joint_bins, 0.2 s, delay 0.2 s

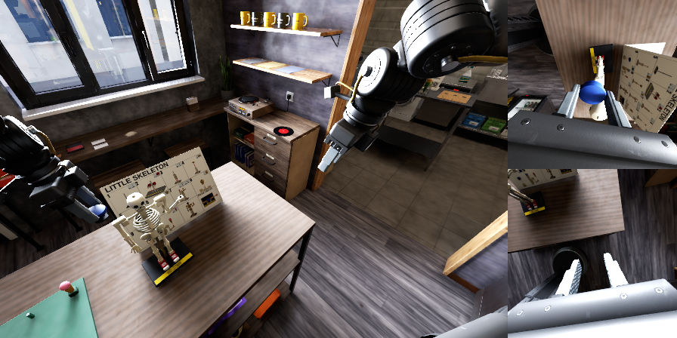R joints 144 49 -120 126 -69 24 137, 456 -298 499, 23 13 -97, 49 -87 0, 41. L joints 118 40 -117 97 -67 28 -111, 547 277 395, -1 -24 -97, 98 18 -6, 44. Torso joints 921. Base. Camera 133 -22 788, 75 -20 -63, -26 -97 0

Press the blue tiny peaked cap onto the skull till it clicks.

128 128 128 128 128 128 129 95 126 116 130 116 128 131 127 79 128 128 128 128
